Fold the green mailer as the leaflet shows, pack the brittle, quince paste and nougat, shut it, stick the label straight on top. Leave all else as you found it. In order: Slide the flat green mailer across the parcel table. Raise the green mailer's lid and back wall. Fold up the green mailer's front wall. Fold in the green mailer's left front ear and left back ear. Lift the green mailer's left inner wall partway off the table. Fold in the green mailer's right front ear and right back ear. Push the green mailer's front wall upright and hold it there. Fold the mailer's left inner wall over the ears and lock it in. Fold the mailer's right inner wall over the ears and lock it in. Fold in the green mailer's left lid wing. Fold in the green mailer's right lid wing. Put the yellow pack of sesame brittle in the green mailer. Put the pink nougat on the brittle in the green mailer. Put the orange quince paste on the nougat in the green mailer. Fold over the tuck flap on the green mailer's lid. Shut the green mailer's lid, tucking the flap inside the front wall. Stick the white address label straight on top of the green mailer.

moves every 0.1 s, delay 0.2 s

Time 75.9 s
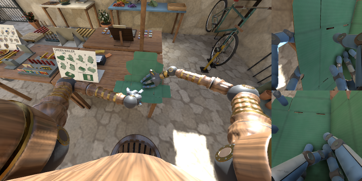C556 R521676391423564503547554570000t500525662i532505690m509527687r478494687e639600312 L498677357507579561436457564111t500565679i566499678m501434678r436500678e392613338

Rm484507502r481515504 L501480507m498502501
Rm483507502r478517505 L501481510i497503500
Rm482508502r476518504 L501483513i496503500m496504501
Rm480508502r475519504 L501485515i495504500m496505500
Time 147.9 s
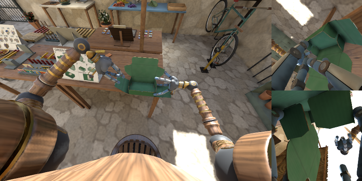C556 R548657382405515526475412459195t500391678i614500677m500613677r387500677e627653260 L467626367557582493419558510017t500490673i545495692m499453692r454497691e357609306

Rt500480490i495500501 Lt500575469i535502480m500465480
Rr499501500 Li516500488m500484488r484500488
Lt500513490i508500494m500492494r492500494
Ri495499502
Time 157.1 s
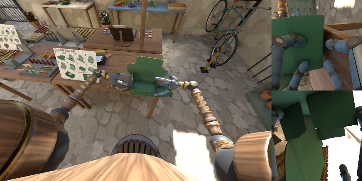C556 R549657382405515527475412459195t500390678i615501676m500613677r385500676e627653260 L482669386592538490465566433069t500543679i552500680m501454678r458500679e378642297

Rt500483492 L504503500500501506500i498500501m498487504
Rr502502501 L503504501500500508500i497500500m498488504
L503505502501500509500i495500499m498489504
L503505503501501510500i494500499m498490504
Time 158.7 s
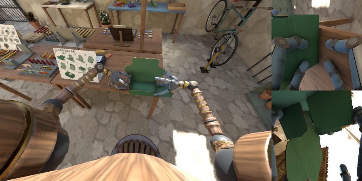C556 R549657382405516527474413459195t500389677i613500677m500613677r387500677e627653260 L478674390576564491447555435067t500543679i542500679m499455680r458500679e371629307

L499496497511493501500m501495501
Rr499500500 L499495499515497500500m501497500
L499495500517499499500m501499499
Rt500486494i499499501r500500501 L500495500518499498500m501501499
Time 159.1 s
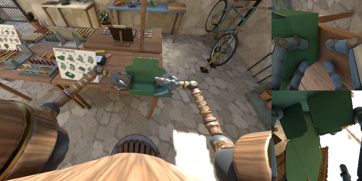C556 R549657382405516527474413459195t500389678i613500677m500613677r386500676e627653259 L478674390576565504452560436071t500543679i543500679m500452681r458500679e368631300

L500495499518499498500m501502499e499514474
L500495499517500498500m501503499
L500495499517500498500m501503499
Rr501500501 L501496498517500497500i501499501m500504499
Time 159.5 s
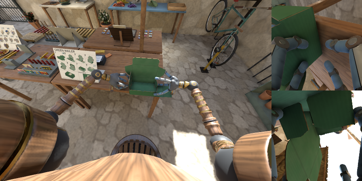C556 R549657382405516527474413459195t500389678i613500677m500613677r385500676e627653260 L478672391577560522454576454070t500543679i542500678m500453680r458500679e367637288

L500496498517501497500
Ri499499500r502500500 L500496499517502497500
Rr502500500 L501497499517502496500i502499501
L501497499516503496500
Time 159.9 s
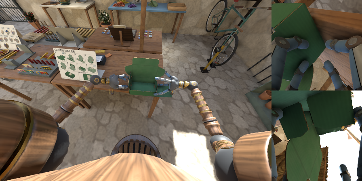C556 R549657382405516527474413459195t500389678i613500677m500613677r385500677e627653260 L478669391579550535456587476066t500543679i541501679m501456679r458500679e369644277

Rt500487494 L501498499516504496500
Ri500499501r499500500 L501498499516505496500i503499501
L502497500510507501500
L502497502503510507500e487484526
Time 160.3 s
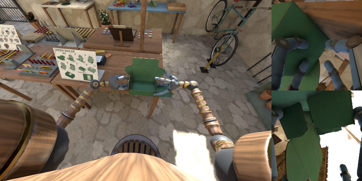C556 R549657382405516527474413459195t500389678i613500677m500613677r387500677e627653260 L478667391583535542461592501066t500543679i541500679m501457679r458500679e374651268

Rt500487495 L502496503500511510500
Rt500488495 L502496502499511510500i501500500
L502498500493509505500i499500499
Rt500488495i498500500 L502500498486506499500
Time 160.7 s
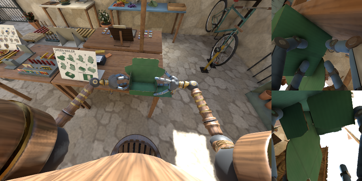C556 R549657382405516527474413459195t500389677i614500677m500613677r386500677e627653260 L479666391586538534455588515065t500543679i544499680m500458678r458500679e371647275

L501501497483504497500
L501501496483504497500m501498501
L501500496483504496500e501491520
Rt500488496 L502501496483504496500e503492519
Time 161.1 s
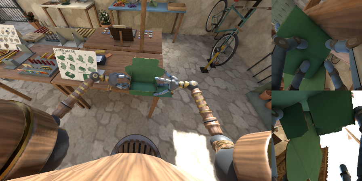C556 R549657382405516527474413459195t500390677i614500677m500613677r386500677e627653260 L479666390588544517455589504064t500543679i542499679m499459678r458500679e369640286

L501500497483503496500m501498501e505495517
Rt500489496r501500500 L502500496483502495500
Rt500488495 L502500496483502495500m501498501
L502500495484501495500e506499511
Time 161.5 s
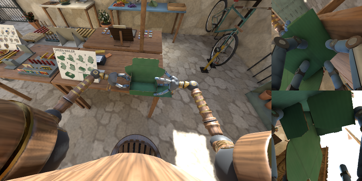C556 R549657382405516527474413459195t500390678i614500677m500613677r386500677e627653259 L480667388591541501460590482065t500543679i542499679m500458679r458500679e370638293

L502500495484500495500e504500507
Rt500487494 L502500494483499495500m501498501e505503504
L503499494483497494500e506505500
Rt500486494 L503499494484496494500
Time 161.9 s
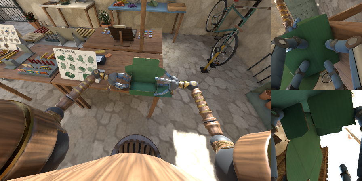C556 R549657382405516527474413459195t500391678i614500677m500613677r387500677e627653259 L481666386594532491467586460065t500543679i542499679m500458679r458500679e372637297

L502499494484496495500
Rr500501500 L502499494485496495500
L502499496490497497500
hold
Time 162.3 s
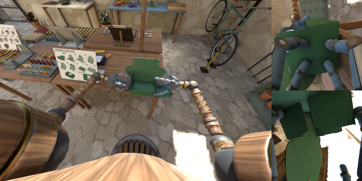C556 R549657382405516527474413459195t500390678i614500677m500613677r387500677e627653259 L482666383597521489477575438065t500543679i542499679m500458679r458500679e374641295

hold
L502502499500500497500
Rt500487494i498499501 L503503499500500494500
L503502499
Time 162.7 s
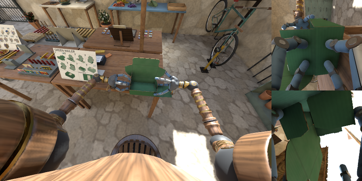C556 R549657382405516527474413459195t500390678i614500677m500613677r387500677e627653260 L482665383598517490481569430065t500543679i542499679m501458679r458500679e375642293

L504501499m499499500
L505501499500501504500e495493507
Rt500488495 L505500499501501507500e490488509
L504500500501500506500i500501500
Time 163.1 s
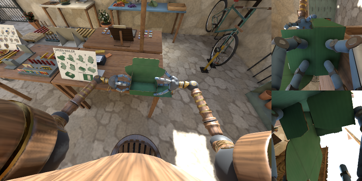C556 R549657382405516527474413459195t500390677i614500677m500613677r387500677e627653260 L483666383599512491485570430065t500543679i542499679m501457679r458500679e378645292

Rr499500500
Rt500489496
Li500500501
Rr501499501 L503501499500500502500m498498501
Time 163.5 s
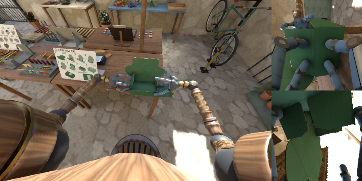C556 R549657382405516527474413459195t500390677i614500677m500613677r386500677e627653260 L484666383598518491481570431065t500543679i542500678m501458678r458500679e375642294

Rt500489496 L504500499501500509500
Rr501500500 L505500500502500515500
Rr501500500 L505501501502500516500m498499501
L504503501501500514500
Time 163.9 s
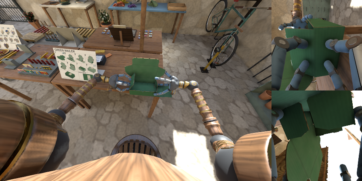C556 R549657382405516527474413459195t500390678i614500677m500613677r386500677e627653260 L484666383597523491477569431066t500543679i543500679m501457679r458500679e373640295

L502505501501500510500m497499501e491481512
L500507501501499507500
Ri498500501 L499508502i497501499
L499508501500500503500i495502499m495501500
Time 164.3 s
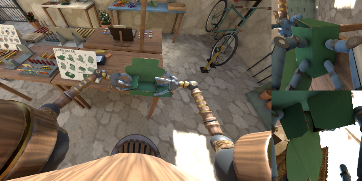C556 R549657382405516527474413459195t500390678i614500677m500613677r386500677e627653260 L484667383591540491465565432067t500543679i545499680m502456679r458500679e368631300

L499508501500500502500i494502498m494503499
L498508501i493503498
L498507501i492503498m493504499
Li491504498m493506499
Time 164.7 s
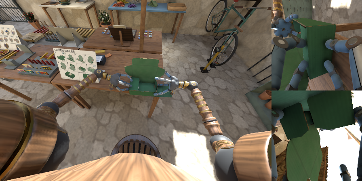C556 R548657382405516527474413458195t500390678i614500677m500613677r386500677e626653260 L484670384590543491463564432069t500543679i547498680m503454680r458500679e368630301

Rt500488495 L500502501500500500500m492507498
Ri498499500 L501500502500500498500i490505497m491507498
L502498502500499498500i489505497m492507498
L501498502500499498500m492506498
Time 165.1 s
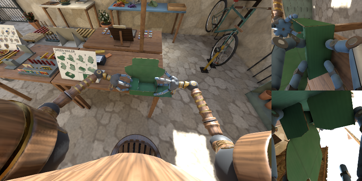C556 R549657382405515527474413458195t500390678i614500677m500613677r386500677e626653260 L484671384590542491463564433068t500543679i546498680m502454680r458500679e368631301

L500499501i491502497
Lm495503499
Li494501498
Rt500488494i498499501 Li495500498m496502500
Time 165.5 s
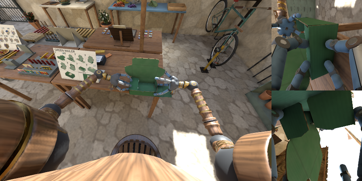C556 R549657382405516527474413459195t500390678i613500676m500613677r386500677e626653260 L485669384592539491466565432063t500543679i541502679m498459678r457501679e369633300

L501501501500500501500t500501500i496500499m497500500r500498501
L503499502502500507500
Rt500488495 L506497503503500514500i498500499m497499500r499498501e488468522
Rt500489496 L507496503504500518500i499500499m498498500r499498500
L507496502504500519500
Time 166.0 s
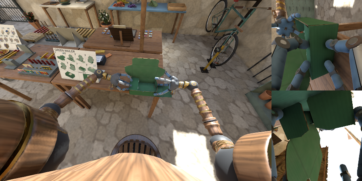C556 R549657382405516527474413459195t500390677i613500676m500613677r386500677e627653260 L485669385590542492463565433064t500543679i540501678m498459679r457501679e368630301

Rt500490496 L507498500504499519500i500500499m500498500
Rt500490496 L507499500504499518500t500501500i501501500m501498500r499499500
L506500499503500518500i501501501m503498500r499500500e503457532
Rt500490497i499499502 L506501498503499518500i502502501e508458533
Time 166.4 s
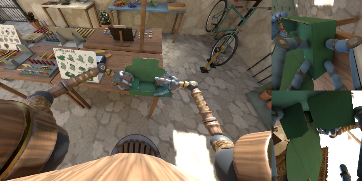C556 R549657382405516527474413459195t500390677i613500676m500613677r386500677e627653260 L488668386575566495447556436067t500544679i541499678m496457679r456499679e364613313

Rt500491497 L505504498504499518500e512461531
L505505498504499518500i501503501m501500500e518465531
L504507499503499518500e522468531
Ri497500500 L503508499503499518500t500499500r502501500e527471531
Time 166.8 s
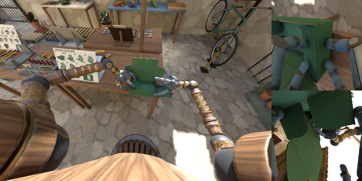C556 R548657382405516527474413459195t500391678i614500677m500613677r386500677e627653260 L489669385555583499435543437069t500544679i544498678m499455679r455499679e366595326

L501509500503500517500r501501500e528475528
L500509500502500516500t500497500i499502500m500502500r503500500
L499508500502499514500t500498499i495501498m500503499r504500498
L498506501502499513500t500494498i489501497m500509498r509500497
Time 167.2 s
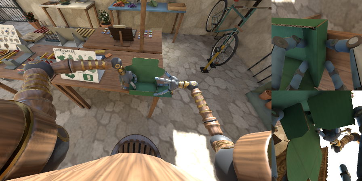C556 R548657382405516527474413459195t500391678i614500677m500613677r386500677e626653259 L490673385532595503427527438069t500544679i546499679m500455679r456500679e376582339

L497506500502499511500i488501496m500509497r509500497
Ri498499501 L496505500501500510500t500494498i488501496m500510497r509500497
L496504499501500508500t500495499i490501497m500509497r508500498
L496503500501499507500t500495499i490501498m500509498r507500498
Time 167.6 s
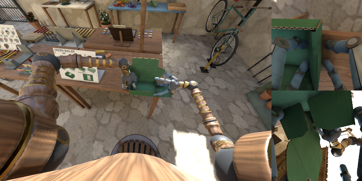C556 R548657382405516527474413459195t500391678i614500677m500613677r386500677e626653259 L489676386514599506424514437058t500539677i540499678m500461677r463500677e386577346

L495503500501499506500t500495498i490501497m499509497r506500498
L495504501500500504500i490502497m499509497r505500499
L495504500500500503500t500497498i490502496m499510496r504500498
L495503500t500497499i490502496m498510496r504500498
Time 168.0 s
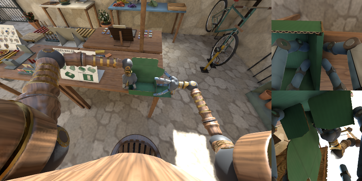C556 R548657382405515526475412459195t500392678i613500677m500613677r386500677e625653260 L488677386504600507423507437047t500533676i534498676m501466676r472500674e391574350

L496503500i490503496m498510496r505500498
L497503500r504500498
L498502499t500497499i488502495m498512495r507499497
Rt500488495 L499502499i487502495m498512495
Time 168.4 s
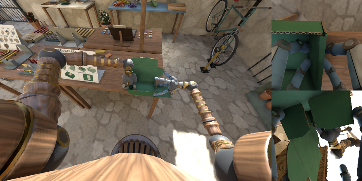C556 R547657382404514526476412459195t500392679i613500677m500613677r386500677e625654260 L487678386502600507423506437041t500529674i532498675m502468675r474501674e392574350

Lt500496498i486502494m498513494r509499496
Lt500495498i486503494m498514494r510499495
Li486503493m497514493
Lt500494497i485503493m497515493r511499494
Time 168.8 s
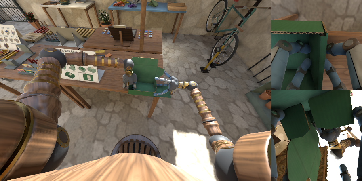C556 R548657382404514526476412459195t500392678i613500677m500613677r386500677e625654260 L488678386502600507423506437039t500529674i530497675m503470675r474501673e393574350

Lt500493497i485503492r512498494
Ri499499500 Li484503492m497515492r513498493
Lt500492497i484503492m497516492r514498493
Lt500492496r514499492
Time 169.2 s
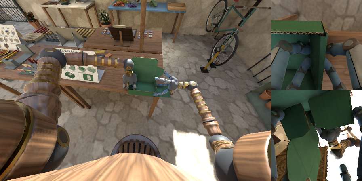C556 R548657382404514526476412459195t500392678i614500677m500613677r386500677e625654260 L488678386501600507423506437035t500528674i527497674m503473674r475502673e393574350

Li488503494m497512494
Li491503495m497510495
Ri498499501 Lm497509495
Li492504495
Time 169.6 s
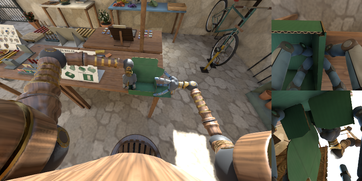C556 R548657382404514526476412459195t500392678i614500676m500613677r386500677e626654259 L487678386501600507423505437028t500525673i522497672m503478672r478502672e393574350

Rt500487495 L499500499r512498494
L497500499
L496500500e502498501
L496500500r510498494
L495500500500501501500m496508496
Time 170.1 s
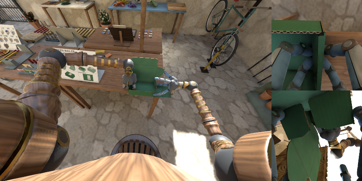C556 R548657381404514526476412459195t500392678i614500677m500613677r386500677e626653259 L487678386502600507423505437026t500524672i522497671m503478671r479502671e392574350

L494500500t500497498i492504496r508498495
L494500501t500500499i495504498m496504498r505498498
Ri498500501 L493500501t500502501i497504499m496503499r502499499
L493500501t500501501i498502500m498501500r501499500
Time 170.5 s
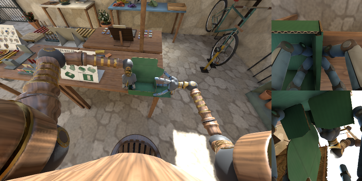C556 R547657381404514526476412459195t500392678i614500677m500613677r386500677e625654260 L486679386501600507422505438024t500522671i522497671m503478671r481502670e392573350

L493500501i501500500m499500500r499500500
L492501501m499499500r498500500
L492501501t500501499i501502499m499499499r497501500
Rt500486494 Lt500503499i501503499m497499499r497501500
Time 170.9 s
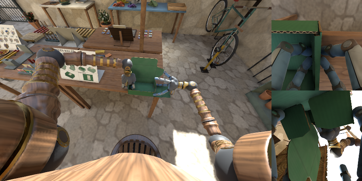C556 R547657381404513526477412459195t500393679i614500677m500613677r386500677e625654260 L485678386501600507422505438028t500523672i523495672m504476672r481502671e391573349

Lt500499500i497504499m496504499r501500500
Ri497500501 L497501501t500498500i495505499m495505499
L498501500t500510506i509508506m493493505r487498508
L498501500t500510507i513507506m493487506r487498508
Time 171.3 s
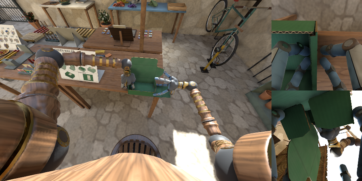C556 R547657382404513526477412459195t500393678i614500677m500613677r386500677e625654260 L484678386501600507422505438033t500525671i527493672m507473672r478502671e390573349

L499501500t500509505i506506504m494494504r491498505
L501500500500501500500t500497499i492503497m496507498r507499497
L502500500t500488494i479502491m498520491r519500491
L502500500t500488494i479501490m499521490r519500490
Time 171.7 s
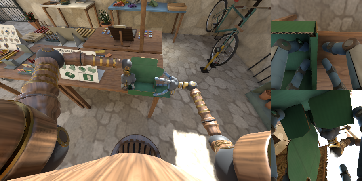C556 R547657381404513526477412459195t500393678i613500677m500613677r386500677e625654260 L484679386501600507422505437049t500533678i536498678m502464678r468500678e391573349

Ri498499501 L501499500t500488494i479501489m499521489r517500491
L500499499t500496499i488501494m499513494r508499496
Lt500494497i486502492m498515492r513498492
L500499499i489503494m498511494
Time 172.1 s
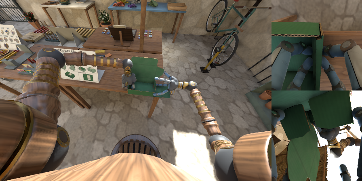C556 R547657381404513525477412459195t500393678i613500677m500613677r386500677e625654260 L485679386501600506421505438025t500522672i522498672m502477672r481502671e392574350

L501499499t500491496i486503493m497514493r516498491
Li489503495m497512495r515497493
Ri498499501 Li490502496m497510496
Lt500493497r514497493
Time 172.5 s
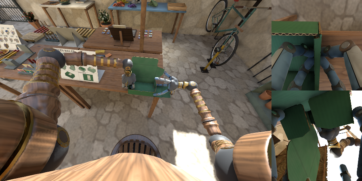C556 R547657381404513525477412459195t500393678i614500677m500613677r386500677e625654260 L486679386501600506422505438016t500519671i517499670m502483670r484502670e392574350

Rt500486495 Li491503495
Li490503495
Lm496509495r514496491
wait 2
Rt500486494 L502501499
L502502499i491504495m495508495
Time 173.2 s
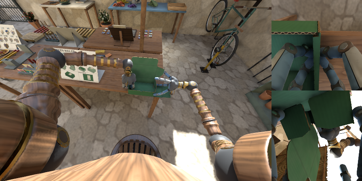C556 R547657381404513525477412459195t500392679i614500677m500613677r386500677e626654260 L486679386501600507422505438013t500517672i515499671m502485671r486503671e392574350

Ri498500500 L502502500
L502502500
Rt500486494
L502501499t499495497i494504497m494504498r511496494
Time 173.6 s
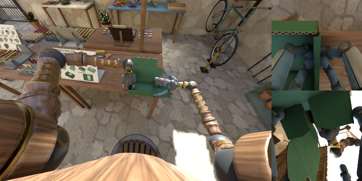C556 R548657382404514525477412459195t500392678i613500677m500613677r386500677e626654260 L486679386501600507422505438012t500518672i515499671m502485671r486503671e392574350

Ri498500501 L502500499t499499499i500504500m494498501r505496497
L502499499t499500500i502503501m496497502r503497499
Li500501500m499500500r501499499
L502498499t500500499i500500499m501501499r500500499
Rt500485494 L501497499t500500499m501501499r499500500
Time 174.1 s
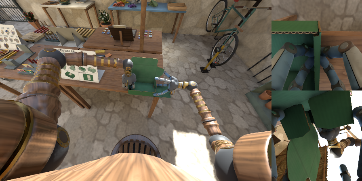C556 R548657382404514526476412459195t500392678i614500676m500613677r386500677e626654260 L486679386501600507422505438016t500519673i517500672m500483672r485503672e392574350

L501494499499500500500t500499499i499500499r501499499e503495502
L501486498497500500500t500499500i500500499m500500499r500499500e502491502
L501479497495502501500t500502500i502500500m500498499r498499500e502489502
L500475496496507501500t500513503i514501504m500486503r484497504e503488502
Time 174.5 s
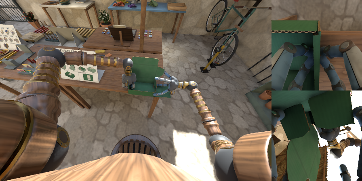C556 R548657381404513525477412459195t500392678i614500676m500613677r386500677e626653260 L486677386501600505421504438017t500520672i517499672m502483672r484504671e392573350

L499473496497512501500t500512504i513501505m499487505r485497505e501486501
Ri498499502 L498475496498516500500t500514505i517501506m499483506r477496506e499485500
L499476497500518500500i510500504r489498504e498485500
L500481496500518500500t500511502i512500502m499487502r488499502e498489499
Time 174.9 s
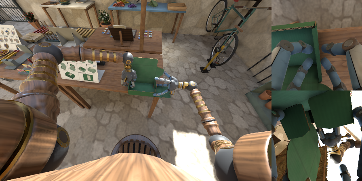C556 R547658381404513526477412459195t500392678i614500676m500613677r386500677e625654260 L486667384500600500414500449039t500531676i528500675m501472675r471502675e392568350

L500485496500518500500i509500501m499491502r494500501e498491499
L499490496500518500500m499493502r495500501e501494500
Re503497502 L499495497500518500500m500496501e501497500
Ri498499500 L499499496499518500500t500501500
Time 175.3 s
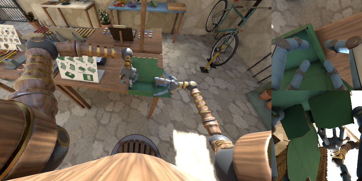C556 R547657381404513525477412459195t500392678i614500677m500613677r386500677e625653260 L486658383500600500403500475064t500542678i541500678m500459678r458500678e391561350

L500501496500516500500r499500500
Rr501501500 L500503497500513500500i501500500
L499503497500511500500
L499505498500508500500
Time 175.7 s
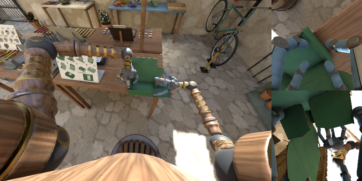C556 R547657381404513525477412459195t500392678i614500677m500613677r386500677e626653260 L486658382500600500400500501068t500543679i543500679m500456679r457500679e390560349

L500507498500505500500
L500508499
Rr499500500 L500508499
L500512499e504505502
